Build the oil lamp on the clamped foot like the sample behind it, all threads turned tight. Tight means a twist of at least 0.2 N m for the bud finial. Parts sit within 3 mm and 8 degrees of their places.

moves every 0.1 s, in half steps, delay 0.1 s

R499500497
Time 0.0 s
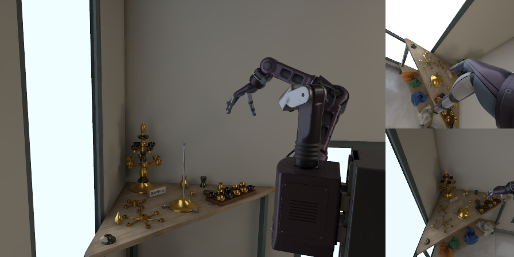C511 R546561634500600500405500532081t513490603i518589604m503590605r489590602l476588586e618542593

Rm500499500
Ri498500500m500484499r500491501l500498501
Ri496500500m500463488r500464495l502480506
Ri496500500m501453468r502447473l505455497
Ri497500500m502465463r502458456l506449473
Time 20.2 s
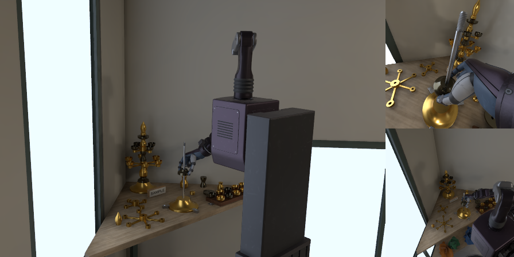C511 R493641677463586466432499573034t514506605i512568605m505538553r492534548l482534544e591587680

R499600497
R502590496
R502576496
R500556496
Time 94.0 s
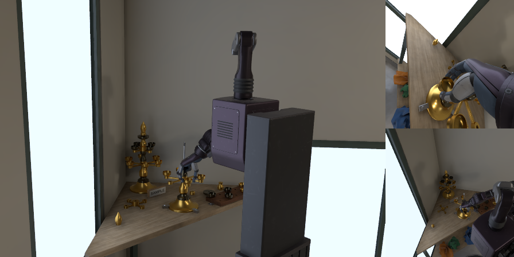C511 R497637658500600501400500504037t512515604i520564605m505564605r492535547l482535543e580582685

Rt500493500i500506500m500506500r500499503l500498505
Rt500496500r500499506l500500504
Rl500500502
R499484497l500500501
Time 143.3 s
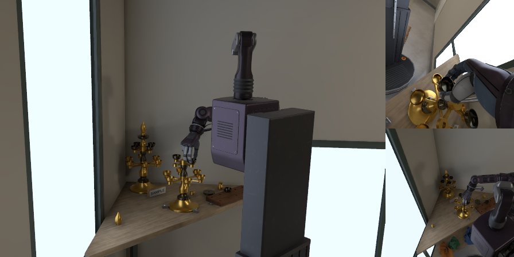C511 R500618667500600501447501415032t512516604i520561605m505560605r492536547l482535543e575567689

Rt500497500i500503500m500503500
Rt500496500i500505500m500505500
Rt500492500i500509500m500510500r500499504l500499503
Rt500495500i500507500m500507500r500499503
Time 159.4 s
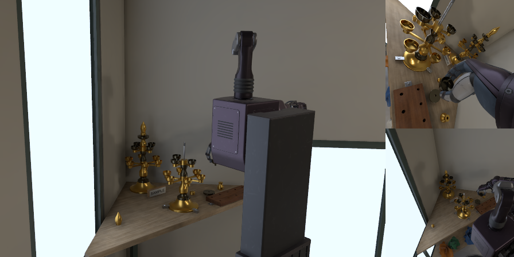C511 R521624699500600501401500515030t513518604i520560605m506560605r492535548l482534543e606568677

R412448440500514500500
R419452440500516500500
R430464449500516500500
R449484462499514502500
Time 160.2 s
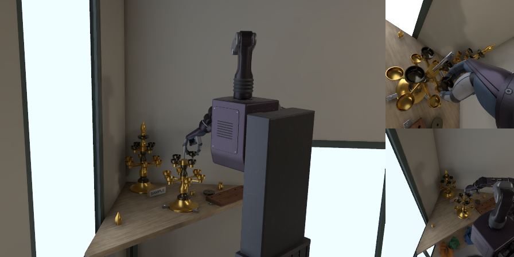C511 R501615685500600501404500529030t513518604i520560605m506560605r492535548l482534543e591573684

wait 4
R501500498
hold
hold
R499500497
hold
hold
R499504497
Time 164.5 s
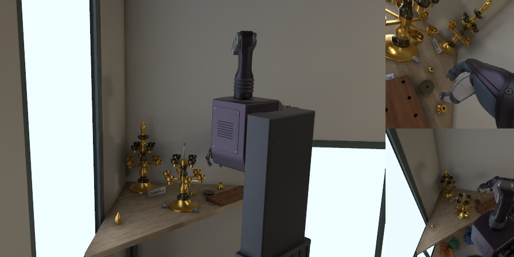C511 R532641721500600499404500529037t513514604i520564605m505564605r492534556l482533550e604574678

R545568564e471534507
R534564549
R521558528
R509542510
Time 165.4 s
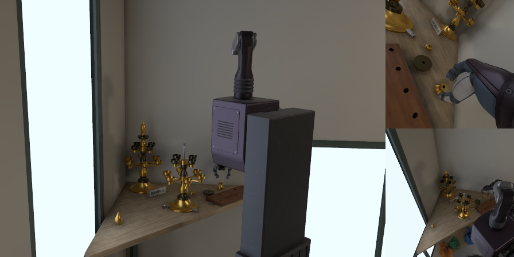C511 R539656731500600500404500529037t513514604i520564605m505564605r492534556l482533550e597583679

hold
R499496497
hold
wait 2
R492518508
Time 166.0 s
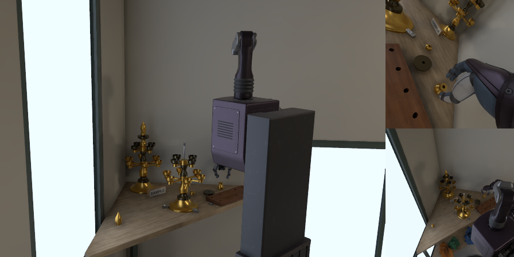C511 R539656731500600500404500529037t513514604i520564605m505564605r492534556l482533550e597583679

R489538517
R488546514
R492538508t500505500i500495500m500496500
R497522501
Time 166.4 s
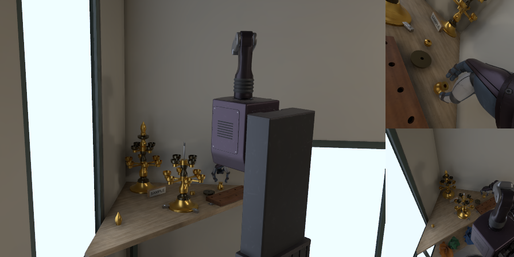C511 R538664734500600500404500529033t513517604i520562605m505562605r492534556l482533550e590589679

R499508497502500501500t500505500m500496500
Rt500504500i500496500m500496500
Rt500503500i500496500m500496500
Rt500503500i500496500m500496500
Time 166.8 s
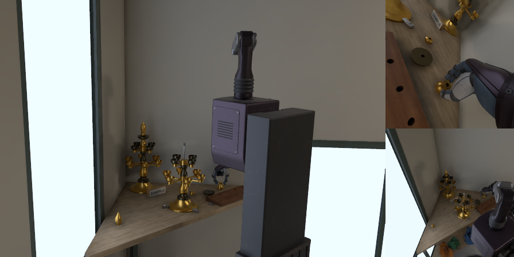C511 R538665734500600500404500529024t513521604i520557605m505558605r492534556l482533550e590590679

Rt500503500i500495500m500496500
Rt500504500i500496500m500496500
Ri500495500m500496500
Rt500499500i500495500m500496500
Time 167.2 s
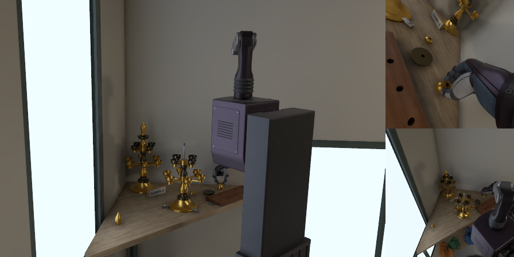C511 R538665734500600500404500529016t513524605i520552606m505553605r492534556l482533550e590590679

Ri501500500m500495500
Ri500501500m500495500
Rt500502500i500498500m499500500
Rt500508499i499495499m500499499r500500499l500500499
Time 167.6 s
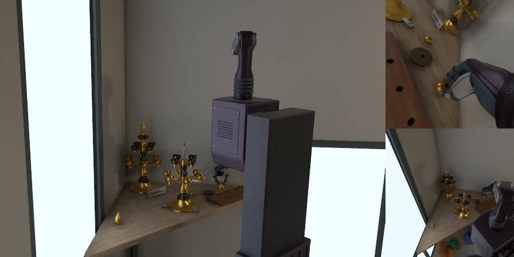C511 R538665734500600500404500529016t513522605i520551606m505550605r492534556l482533550e590590679

Rt500509498i499494498m500498498r500500497l501500498
Rt500507499m500498499
Rt501507498m500498499l501500498
R499492497t502509498i499494499m500497499r500500498l500500498
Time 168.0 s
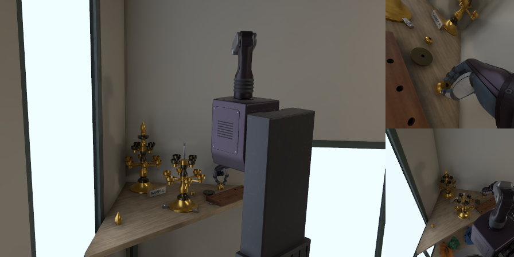C511 R538665734500600500404500529014t512524604i520550605m505550605r492534553l483533548e590590679

R499466497r500500498l500500498
R499434497t502510497i499493498m500496498r500500498l500500498
R493408491r500500498l500500498
R483394478500498500500t501511497r500500498
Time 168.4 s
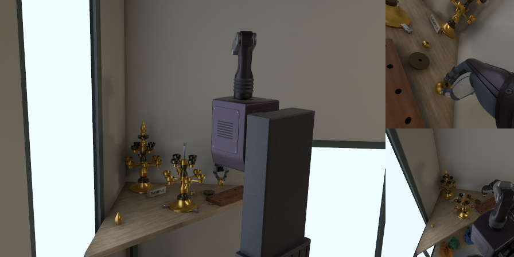C511 R537655734500600501404500529013t513524604i520550606m505549604r492534551l482533546e595583680

R468398461500496500500t501512497i499492498m499496499r500500498l500501498e536440502
R454408449499494502500t501514496i498492497m499495498e525448502
R445416438499492502500i498491497r499501498
R442420435499492502500t502513496l500501499
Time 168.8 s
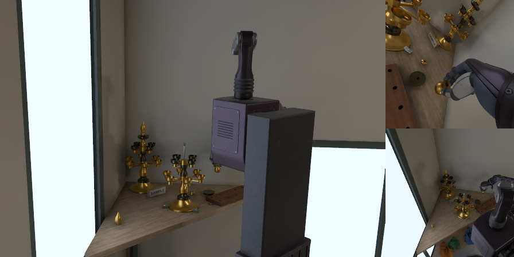C511 R529636725500600501403499526012t512524604i520550606m505549604r492534548l482534544e601573680

R442420435499492502500
R441420434499492502500
R441420434499492502500
R441420434500492500500r500501499
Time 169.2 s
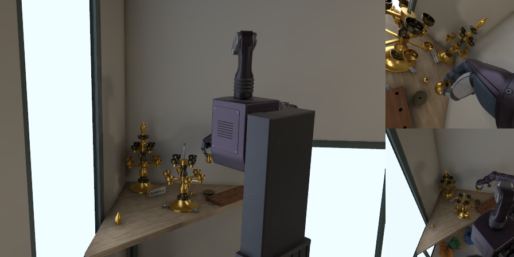C511 R517619711499600501402498520012t512525604i520550606m505549604r491535547l482535543e601569680

R442422435500490500500
R444424431499490502500
R445426428499490502500
R447428424499490502500
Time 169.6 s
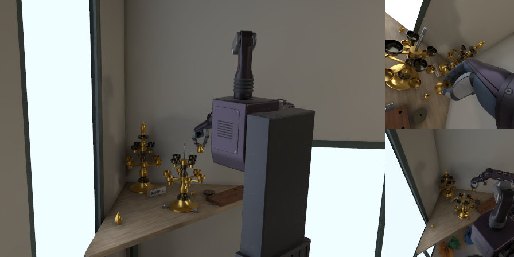C511 R507606700498600501401498514012t512525604i520550606m505549604r491535547l482535543e596567683

R448432422499490502500
R449434420499490502500
R452438422499490502500e450480516
R457444426500490500500e453478515
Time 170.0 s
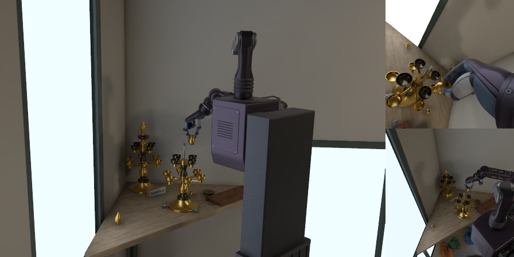C511 R497593685497600501400497508012t512525604i520550606m505549604r491535547l482535543e587565686

R468466441500492500500
R476486458500494500500
R488498478
hold
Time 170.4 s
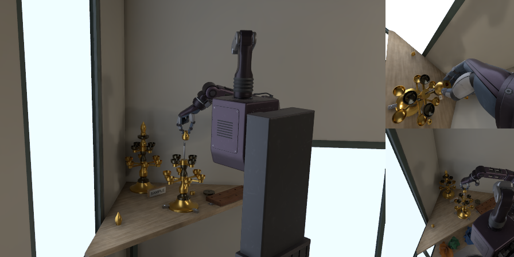C511 R492589676497600501400497504012t512525604i520550606m505549604r491535547l482535543e580563688

hold
hold
hold
Rm500496499r500501500
R499500497
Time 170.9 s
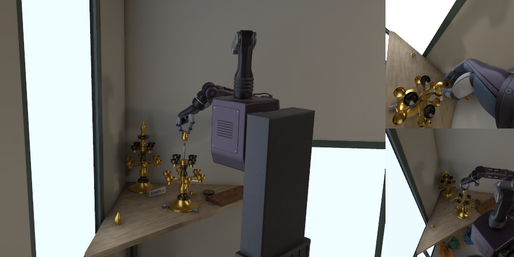C511 R492589676497600501400497504012t512525604i520550606m505549605r492536547l482535543e580563688

hold
hold
hold
R497506497
R494514498
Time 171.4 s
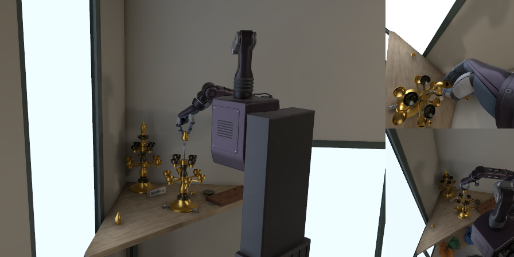C511 R492590676497600501400497504012t512525604i520550606m505549605r492536547l482535543e580563688

R496518498
R499514497t503513497i498490496
R499508497
hold
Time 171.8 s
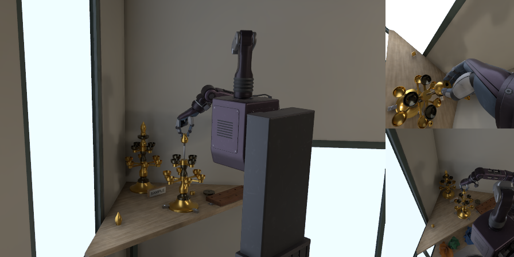C511 R492593677497600501400497504012t513524604i520550606m505548605r492536547l482535543e580564688

hold
hold
R501514498
R501530498
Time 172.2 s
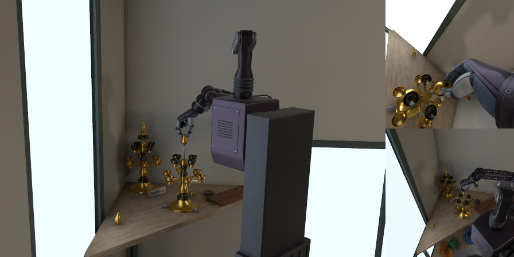C511 R492594677497600501400497504012t513524605i520550606m505548605r492536547l482535543e580565688

R501548498
R501556498
R501558498
R500554496
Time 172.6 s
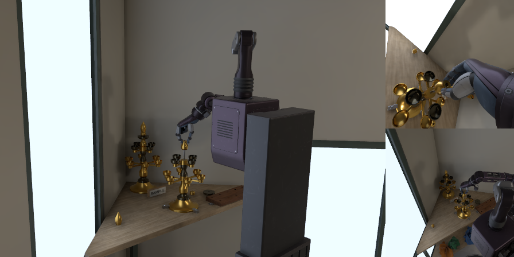C511 R492603677497600500400497504012t513524605i520550606m505548605r492536547l482535543e582569687

R500542496
R500532496t501510497i499493498m500498499
R500518496t500503499i500498499m500499499
Rt500499500i500501500m500501500
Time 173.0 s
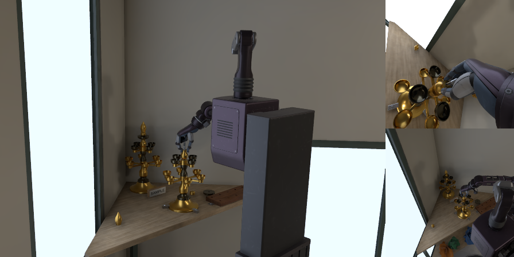C511 R492611677497600500400497504013t513524605i520550606m505549605r492536547l482535543e582572686

R499500497t501497500i500503500m500503500
Rt501495500i500505500m500505500
Rt500488500i499514500m500515500r500499504l500500501
Rt500492500i500511500m500513500r500499503l500498504
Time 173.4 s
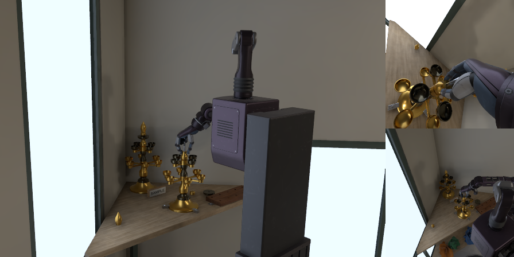C511 R492611677497600501400497503026t513518605i520557606m505556605r492536548l482535543e582573686

Rt499496500r500498505l500499503
Rr500500503
Rt500501500r500501503l500500501
R499484497r500500502l500500501
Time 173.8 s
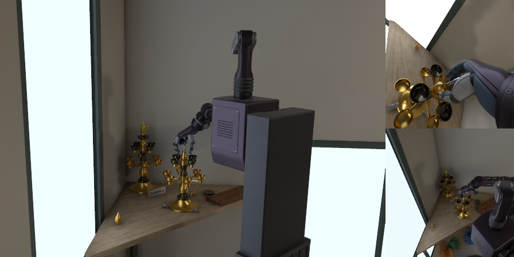C511 R492611677497600501400497503038t513514605i520564606m505564605r492535552l482534546e582573686

R499456497r500500502l500500501
R506448507t500489500i500511500m501511500l500500501
R514470523500498500500t500485500i500515500m501515500r500499501l500500501
R526508547500494500500l501500501
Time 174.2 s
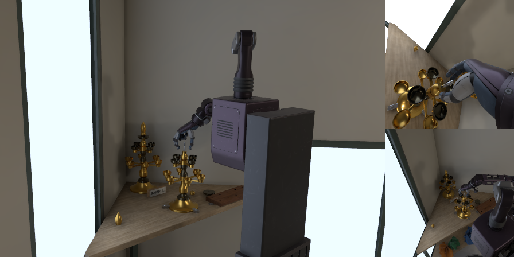C511 R493604679496600501400496503055t513506605i520574606m505574605r492535555l481533548e583569687

R538540570500492500500m500506500r500499501l501499502
R546560584500490500500l500500501
R547568584501490498500t500499500l500500501
R550574579501490498500
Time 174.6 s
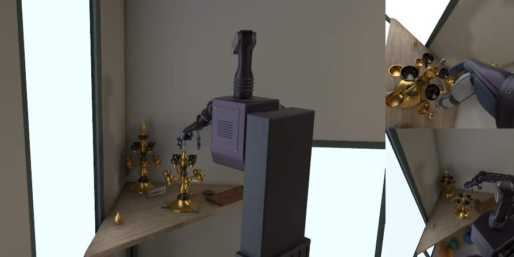C511 R500612692497600500400497498067t513500605i520579606m506579605r492534555l482533549e591571684

R550578573501490498500
R552584563501488498500e511516494
R554592553501488498500
R555596540501486498500
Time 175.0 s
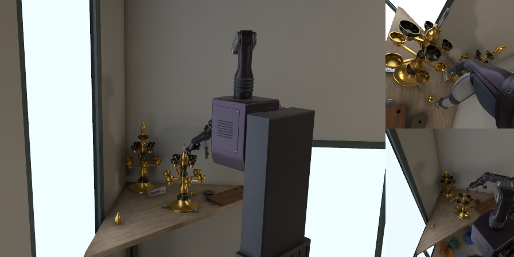C511 R510628706498600499401498490068t513499605i520579606m505579605r492534556l482533550e593575683

R552600530501486498500
R549602522503486499500
R548600520503488497500
R538590513503490499500
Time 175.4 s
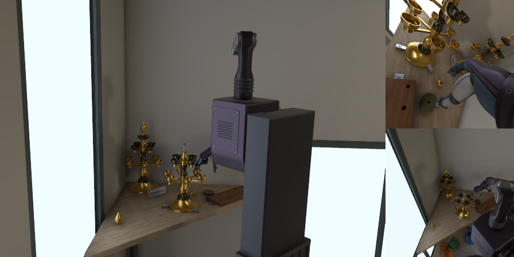C511 R521648712499600499402499481068t513499605i520579606m505579605r492534556l482533550e592583681

R523574507501494498500
R508550501
R501522498
hold
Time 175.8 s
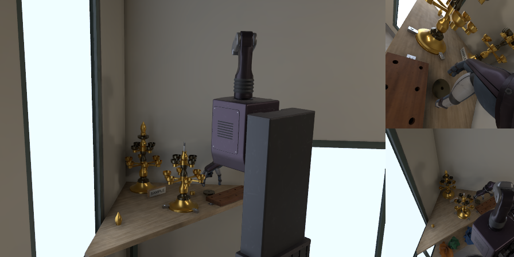C511 R525662714500600499402499478068t513499605i520579606m505579605r492534556l482533550e589589680

hold
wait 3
R498498499
hold
hold
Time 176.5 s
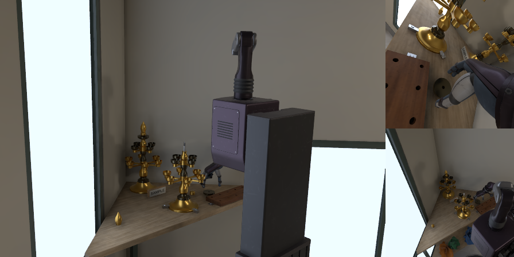C511 R525662714500600500402500478068t513499605i520579606m505579605r492534556l482533550e589589680

hold
R490520502502498501500
R484540508503498499500
R484546508
R490536504t500505500i500496500m500494500
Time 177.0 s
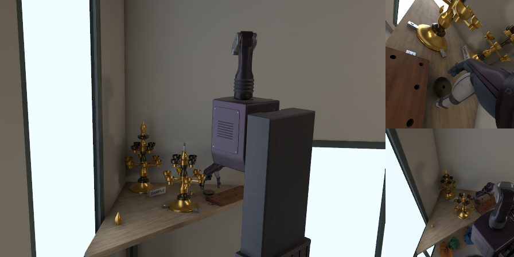C511 R523668716500600500403500477068t513499605i520579606m505579605r492534556l482533550e583593680

R496520500t500511500i500490500m500488500
R501508498t500511500i500490500m500488500
Rt500510500i500490500m500493500
Rt500501500i499501500m500499500
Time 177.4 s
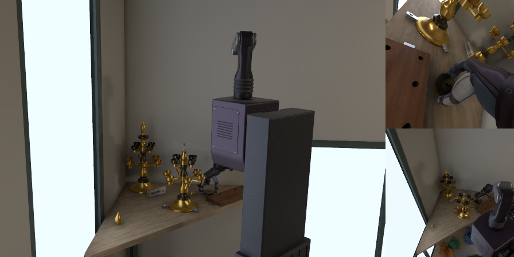C511 R522671716500600501403500477051t513507605i520571606m505570606r492534556l482533550e581595679

Rt500509500i499499500m500496499r500500498l500500499
Rt501516498i499496499m500493498l501500498
Rt501518498i499493499m500492498r500500497
Rt501518498i499491499m500489498l501500498
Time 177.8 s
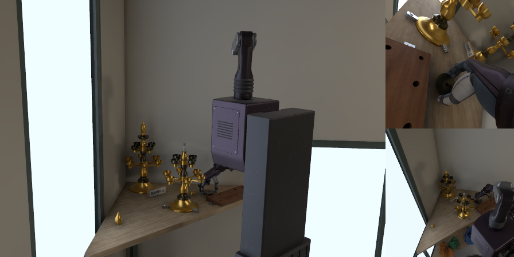C511 R522671716500600501403500477049t513508605i520571605m505570605r492534554l482533548e581595679

Rt501518497i499490499m500488498r500500498l500500498
R499480497r500500498l500500498e508484506
R499450497r500500498l500500498e524466510
R496418494e538450512
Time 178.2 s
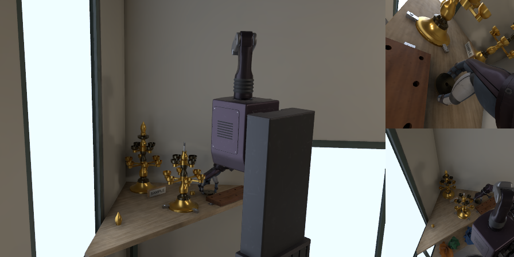C511 R522667716500600501403500477049t513508604i520570605m505569605r492533551l482533546e583592680

R492400484t500519498m500490498r500500498l500501498e546444508
R486392471e544442508
R481394462e539446505
R477394456i500492500r500501499l500501499e533446505
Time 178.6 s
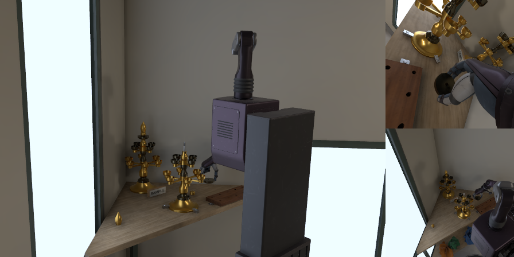C511 R520649713500600501403500477049t513508604i520570605m505569605r492533549l482534544e592581682

R476396453e527454503
R476396453
R476398453r500501499
R475396455
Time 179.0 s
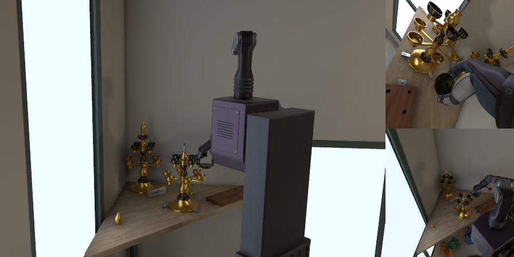C511 R515627703500600501403500477049t513508605i520570605m506569605r492534548l482535543e596573682

R475396455
R474396453
R470398451r499501499
R462408445
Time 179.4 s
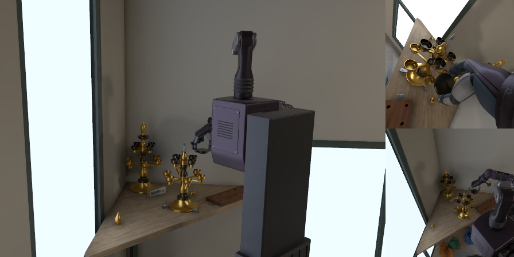C511 R511607694500600501403500477049t513508605i520570606m506569605r492535547l482535543e596567683

R450422438
R439442434e451482519
R429462432500500500500
R435482438
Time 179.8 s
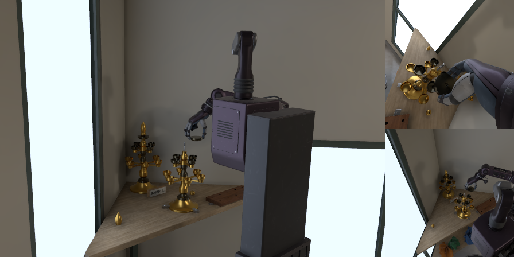C511 R499594682500600501403500477049t513508605i520570606m506569605r491536547l482535543e586564687

R450500453
R471506471
hold
hold
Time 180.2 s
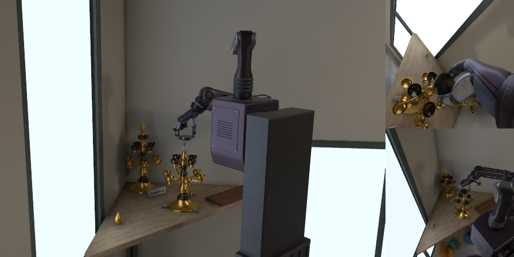C511 R492595676500600501403500477049t513508605i520570606m506569605r491536547l482535543e579565688

R499500497
hold
hold
R498506499
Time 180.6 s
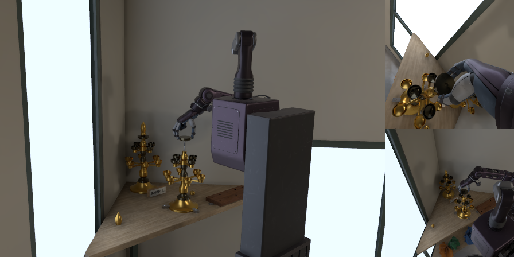C511 R492595676500600501403500477049t513508605i520570606m506569605r491536547l482535543e579565688

R497512503
R497516503
R498514499
hold
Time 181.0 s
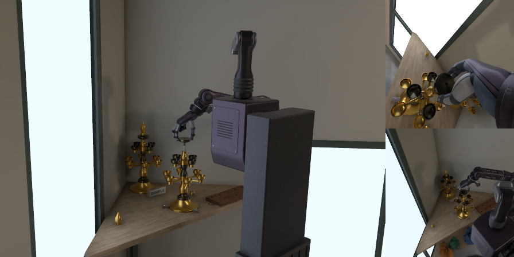C511 R492598677500600501403500477049t513508605i520570606m506569605r491536547l482535543e579566688

hold
hold
hold
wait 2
R500500496
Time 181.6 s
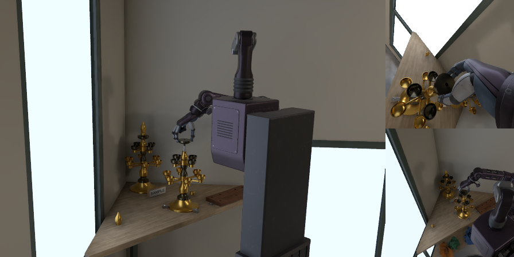C511 R492598677500600501403500477049t512508605i520570606m506569605r491536547l482535543e579566688

hold
hold
hold
R502510496
R502524496
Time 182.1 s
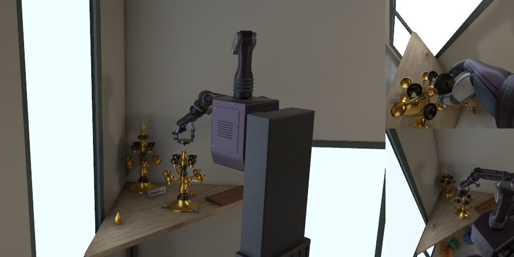C511 R492598677500600501403500477049t512508604i520570606m506569605r491536547l482535543e579567688

R500534496
R500532496t503519498
R500528496
R500522496t502515499i499494500m500492499
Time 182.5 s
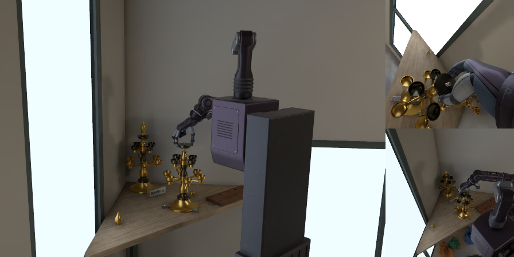C511 R492605677500600501403500477049t512508604i520570606m505569605r491536547l482535543e580569688

R500514496t500505500i500498500m500497500
Rt499499500i500501500m500501500
Rt500497500i500503500m500503500
Rt500495500i500505500m500505500
